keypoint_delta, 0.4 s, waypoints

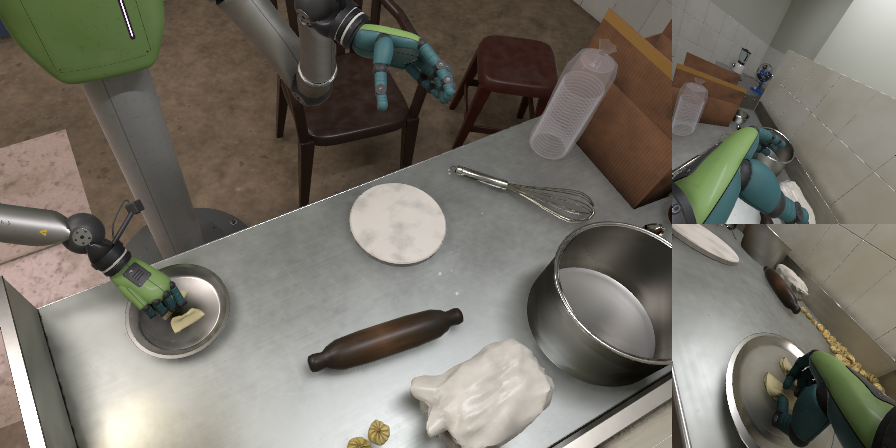R -289 970 434, 14 99 -9, 86 -16 -48, 3, tips 17 34 106, 18 60 107, 6 44 68, -10 42 61, -22 40 55. L 145 531 584, 26 33 -91, -97 5 -26, 90, tips 15 6 124, 21 -98 126, 4 -100 125, -12 -100 122, -28 -100 105. Camera 978, 4 83 55, 100 -5 0

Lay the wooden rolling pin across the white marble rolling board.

R480452512523497485538484476t499494500i499507500m500500506r500499503l501499503 L515529450469554537466538493t500497500i500500500m500502500r500502500l500502501
